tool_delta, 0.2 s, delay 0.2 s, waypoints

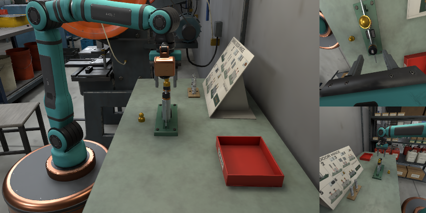R 15 320 888, 0 100 0, 100 0 -6, 55. Camera 498, -1 42 91, 100 2 0

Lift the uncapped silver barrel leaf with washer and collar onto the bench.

R500501543500500499495
